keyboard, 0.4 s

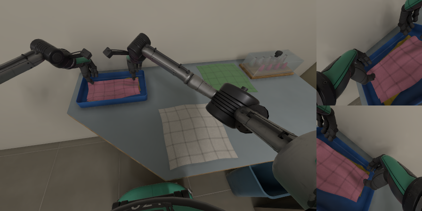R -118 408 500, -8 100 -1, -29 -1 96, 34, tips 15 22 124, 21 71 125, 4 72 125, -12 72 122, -28 74 109. L -300 407 468, 9 100 0, 1 0 -100, 33, tips 14 -23 124, 21 -71 126, 4 -71 125, -13 -72 122, -28 -74 109. Base. Head -9 46. Camera 471, 1 80 60, 100 -2 0

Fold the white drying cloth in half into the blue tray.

R> r8 s1 x1 L> r9 x1
